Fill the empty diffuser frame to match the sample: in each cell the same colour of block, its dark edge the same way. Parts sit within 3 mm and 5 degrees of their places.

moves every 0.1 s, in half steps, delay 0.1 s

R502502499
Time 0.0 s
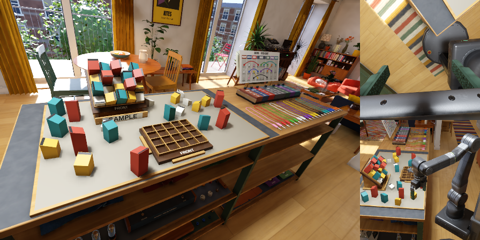C531 R371551302500600500600500491110e448473254

R500504515
R500508539502502499462
R497512567504502499500
R495516586506502498500
R493518601506504498500
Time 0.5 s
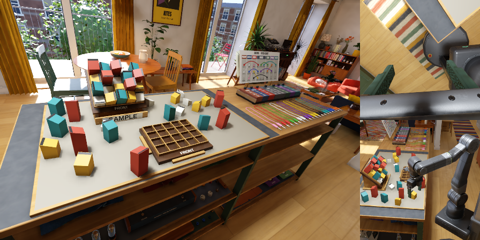C531 R371552313501600502600500490081e443473256

R493520609506504498500
R494524611508504498500
R496530611508504500500
R495536609508504500500
R495538609508504500500
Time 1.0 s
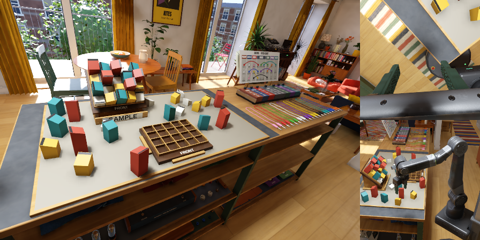C531 R369559342502600507599499486072e426474268

R493538609508504498500
R495536607508504498500
R493538607508504500500
R495538607508504500500
R495538607508504500500
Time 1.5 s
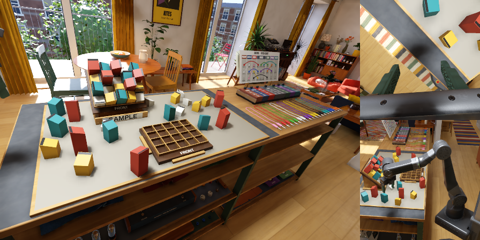C531 R367569371503599512598499482072e412481287

R495536607506504500500
R495536607506504500500
R493536607508504500500
R492536605508504498500
R494536605508502498500
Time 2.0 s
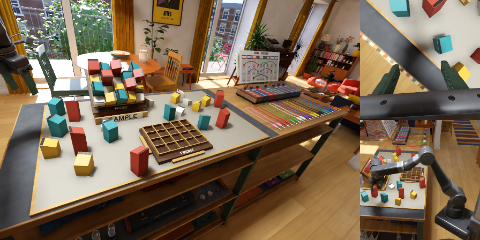C531 R365579400505598517598499479072e402493308

R494538605508502500500
R494540605508504500500
R493542599508504500500
R494544588506504500500
R495542569506502500500
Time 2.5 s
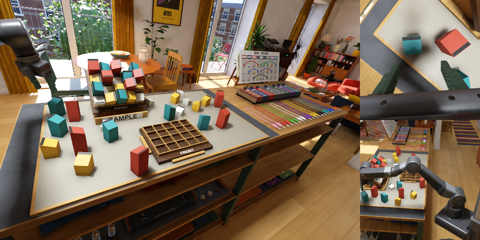C531 R364589428507597522597499475072e394514329

R498540546
R500528523504500501500
R502512508
hold
hold
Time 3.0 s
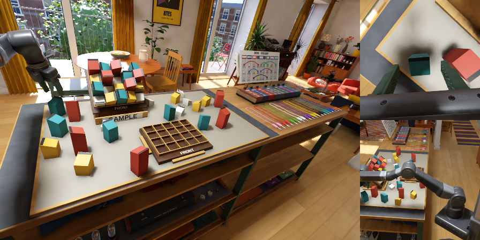C531 R363597438507597525597500475072e392526338

hold
hold
R501500496
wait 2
R503502495
R500516492
R497532490
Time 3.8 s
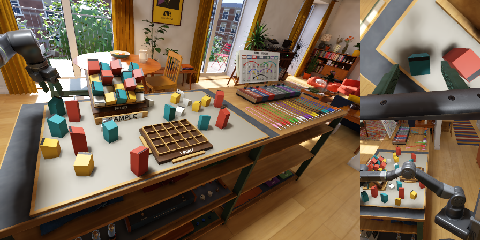C531 R363597437507597525597500475072e392526337

R498552492500502500500
R501562498
R502552499
R503532497500500500461
R501514496
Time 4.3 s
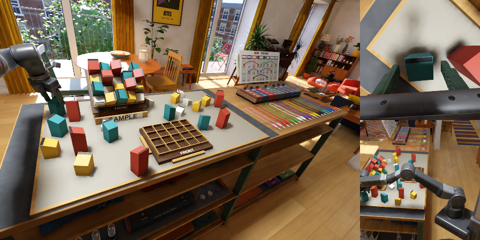C531 R362609437507597525597500474072e391529339

R501504498
hold
hold
hold
hold
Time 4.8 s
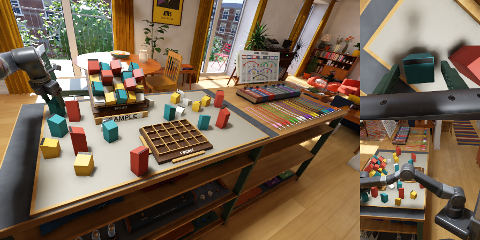C531 R362611436507597525597500474072e390530339

hold
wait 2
R501498498
R501488498
R503474497
R508448490500496500500
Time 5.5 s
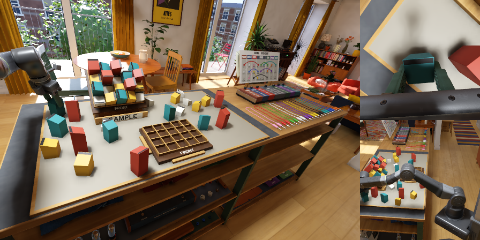C531 R362611436507597525597500474044e390529339

R511424485498494501500
R515404479498492501500
R518398475498490499500
R523396469498488499500
R530404465495484497500
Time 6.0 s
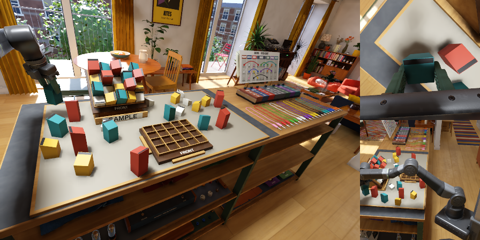C531 R365590433506597524598499480044e395518333

R549432450493474498500
R565464433493464496500
R581484429493456496500
R591494437491450496500
R598500450489448497500
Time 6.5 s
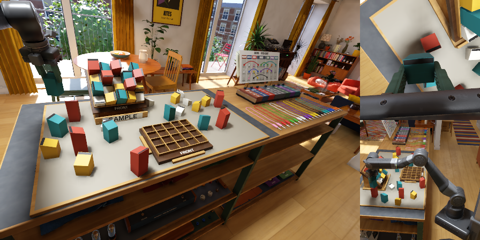C531 R379574419502598520600496508044e406500320

R601504461489446497500
R605508473491444498500
R608510484492442500500
R609512497494442500500
R609512505494442502500
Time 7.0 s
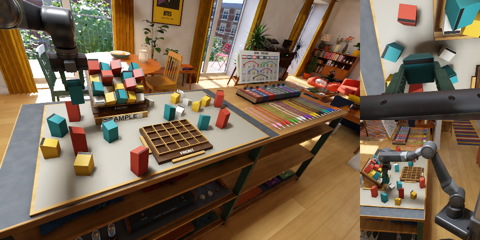C531 R406575410495599511582498557044e421491315

R606512512494444502500
R606512518497444503500
R605512522497444503500
R604512525497446505500
R602516527500446506500
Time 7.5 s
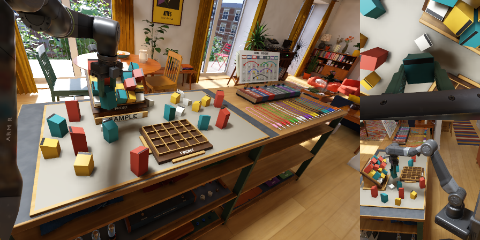C531 R435578414489599502542503591044e434495323

R602520525500446506500
R601528523500448506500
R599536522500448508500
R596542518501448510500
R594544513503450510500
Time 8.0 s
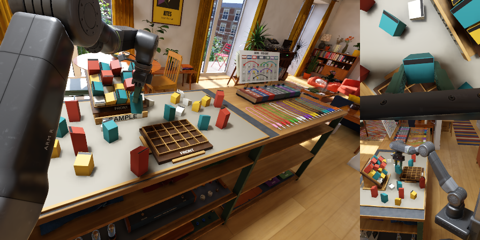C531 R463585421483598494493505600044e448508336

R588546506503454510500
R579546500503458510500
R557544498502470506500
R534538497503482503500
R514522496502490501500
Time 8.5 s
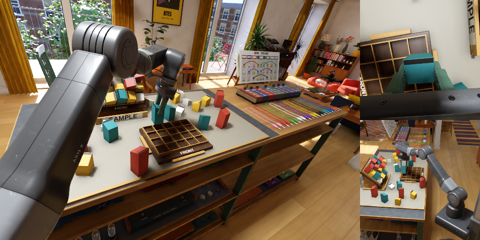C531 R485597423478597487455501589044e461522346

hold
hold
hold
hold
R499500498
hold
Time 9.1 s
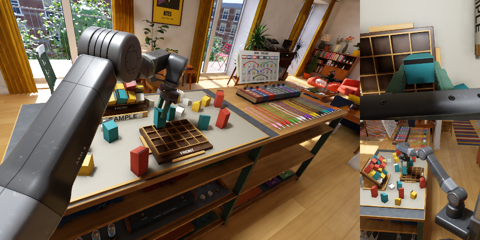C531 R487600422478597487451500587044e462524346

R498500499
hold
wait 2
R496506501
R495512503500498500500
R494512502
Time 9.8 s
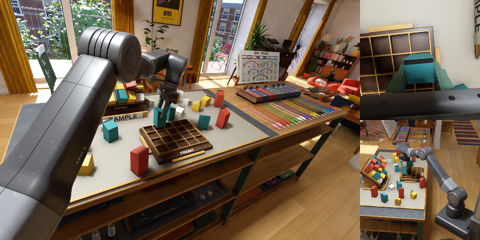C531 R486600423478597487451500587044e462524347

R498512499
R499514496
R499518496
R499522498
R498524499
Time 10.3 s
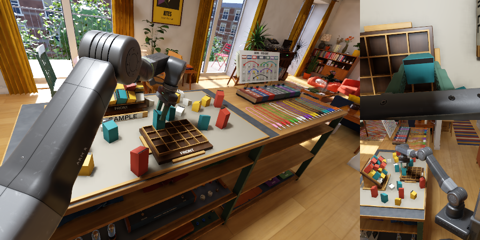C531 R486604423478597487451500587044e462526348

R498516499
hold
hold
R498500499
hold
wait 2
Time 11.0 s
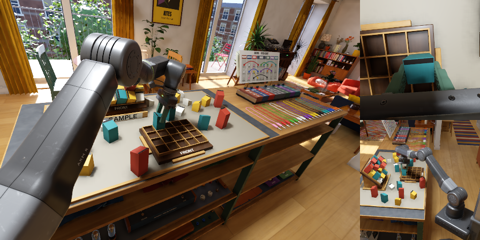C531 R486607423478597487451501587044e462527348

hold
hold
hold
hold
R499500498500500500510
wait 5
R498498499
R497486497
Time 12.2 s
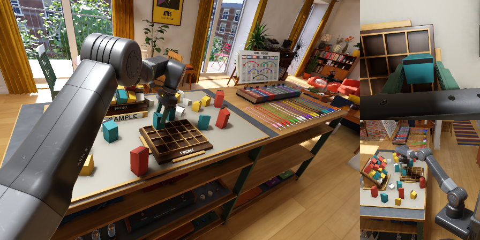C531 R486607423478597487451501587054e462527348

R497472497500500500518
R499456498
R497446495
R482442478501504498500
R466446457501508496500
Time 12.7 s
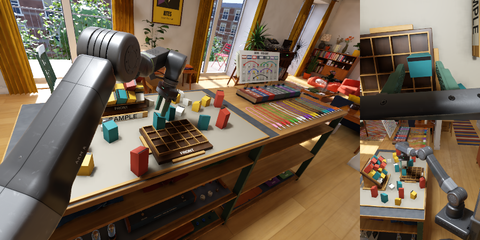C531 R485596423478597487451501587063e462524347

R448466435500510494500
R439490423502514491500
R433504416502516491500
R432508414502514491500
R433512416502514491500
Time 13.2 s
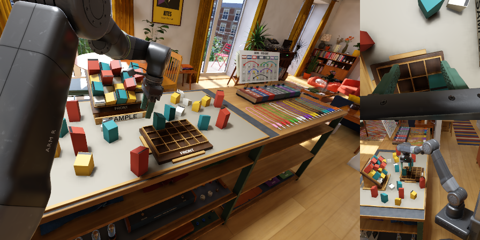C531 R470591404483598491462502592072e452501330

R433512416501516489500
R435510416502516491500
R435510416502514491500
R435512416502514491500
R433512416502516491500
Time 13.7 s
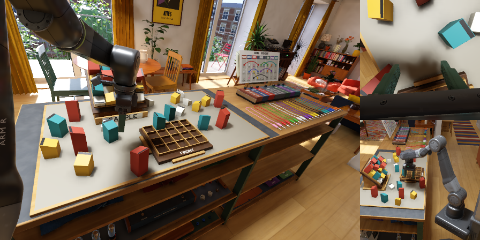C531 R452594382491599495476503597072e441487310

R433512416504516493500
R435516418504514493500
R441522422502514493500
R449526433503512495500
R462530450501508498500
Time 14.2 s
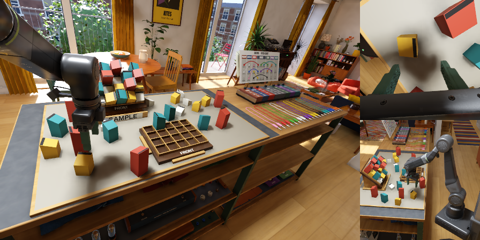C531 R435598361498600499490501599072e434479293

R475528467501506498500
R488518487
hold
hold
hold
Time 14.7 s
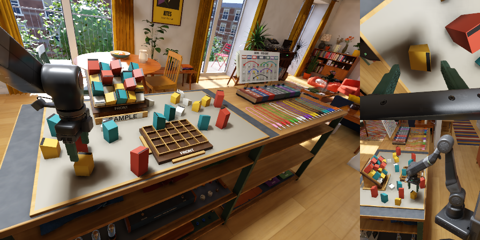C531 R430603355500600500493500600072e431478290

hold
R501502498
hold
R502502499
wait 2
R499504498
R501520498
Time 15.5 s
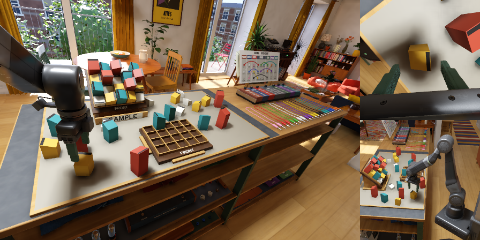C531 R431603355500600500493500600072e431478291

R504540499
R504560499
R501572498
R499560498
R499538498500500500500
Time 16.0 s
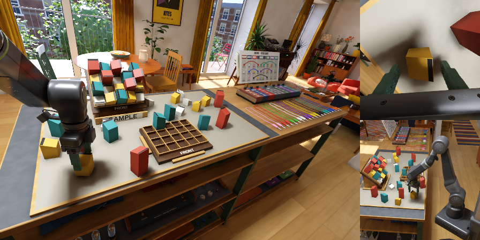C531 R431614355500600500493500600072e429482300

R501518498
hold
hold
R499500498500500500461
hold
hold
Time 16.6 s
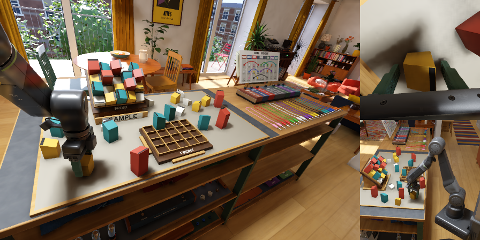C531 R431619355500600500493500600072e428484304

hold
hold
hold
R501500498
R501488498
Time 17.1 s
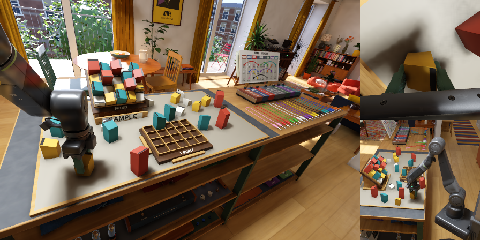C531 R431619355500600500493500600044e428484304

R504472501500502500500
R517454516500510500500
R533444531500520500500
R547448546500530500500
R556460556500534500500
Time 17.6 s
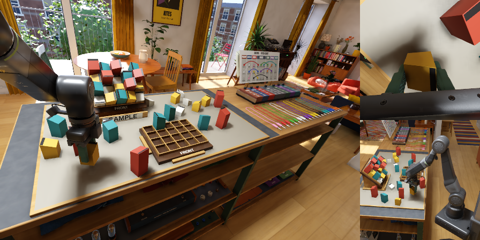C531 R436609360500600500504500600044e431482299

R559468561499536498500
R559470559499538498500
R559470559500538500500
R559470559500538500500
R559470559502538499500
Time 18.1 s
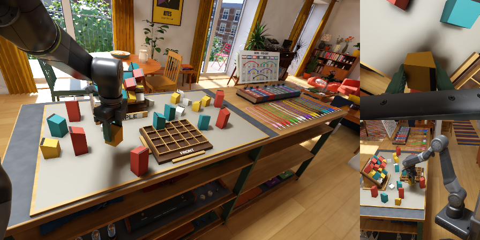C531 R452599376499600499538501593044e438484304

R559470559502536499500
R558470557500536500500
R559472559499538498500
R559474559501538498500
R556476558502536499500
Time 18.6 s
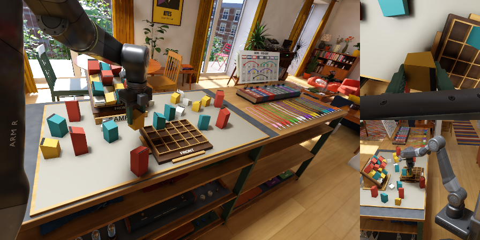C531 R468591393500600499568501574044e444489314

R555482554500534500500
R550490549500532500500
R539502537502526499500
R527510526502518499500
R512508513
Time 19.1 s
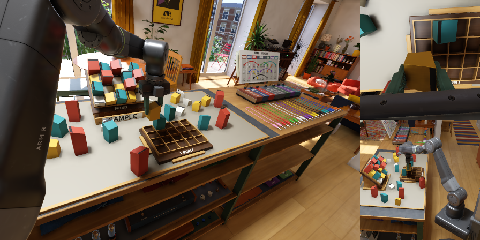C531 R481589406499600500586501551044e451496324

R503504503500502500500
hold
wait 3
R497500497
hold
hold
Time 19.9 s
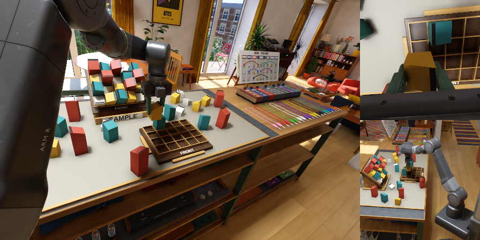C531 R482589407499600500587501550044e452498326

hold
R499514496
R499530496499500498500
R499548498
R499558498
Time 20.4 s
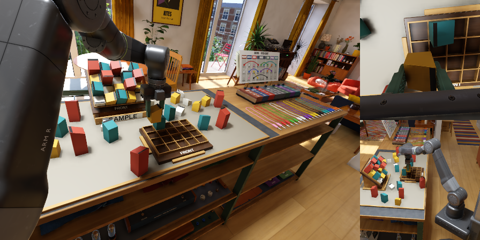C531 R482593407500600499587500550044e452499327

R499564498502500499500
R499562498
R499550498
R499538498
R499526498
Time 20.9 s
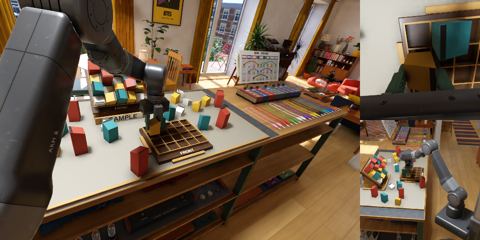C531 R482609407500600500587500550044e452503332

R499522496
R499522498
R499522498
R499514498
hold
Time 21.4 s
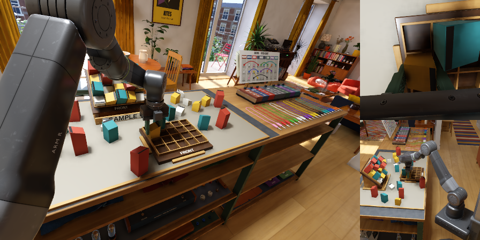C531 R482615407500600500587500550044e453506334

hold
R499500498500500500510
hold
hold
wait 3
R499498498
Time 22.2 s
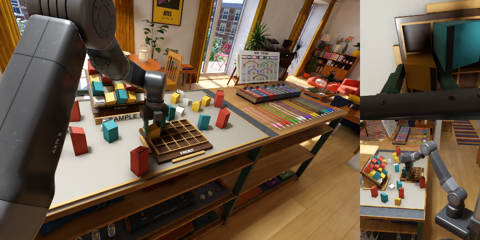C531 R482615407500600500587500550054e453506334

R499482498
R499460498500500500518
R499440496
R498428499500502500500
R488424501502504499500
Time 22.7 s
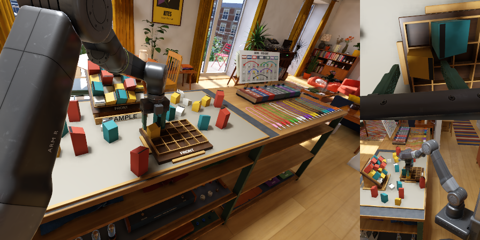C531 R482605406500600500587500549072e452503331

R474428503504506501500
R445446510506514500500
R417470515511522501500
R402494519513526503500
R399506518515528502500
